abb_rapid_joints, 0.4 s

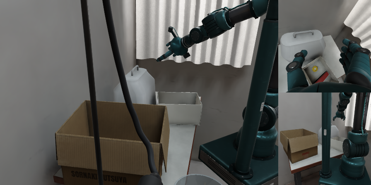R joints -23 -5 129 10 -1 78, 523 157 384, 83 17 -53, 36 -90 26, 101, tips 0 -62 145, 35 57 147, 12 57 147, -12 57 147, -35 57 147. Camera -515 855 694, 82 -42 -40, -46 -89 -1
MoveAbsJ [-23.4,-4.9,129.1,9.7,-1.4,78.2], vmax, fine, tool0;
g_MoveTo 100.8;
Set_thumb [0.0,-62.4,145.0];
Set_index [34.5,56.6,146.5];
Set_middle [11.5,56.6,146.5];
Set_ring [-11.5,56.6,146.5];
Set_little [-34.5,56.6,146.5];

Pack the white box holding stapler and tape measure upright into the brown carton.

MoveAbsJ [-21.3,-4.6,129.1,5.5,13.0,68.9], vmax, fine, tool0;
g_MoveTo 74.5;
Set_thumb [0.0,-51.5,144.1];
Set_index [34.5,38.4,146.6];
Set_middle [11.5,38.4,146.6];
Set_ring [-11.5,38.4,146.6];
Set_little [-34.5,38.4,146.6];
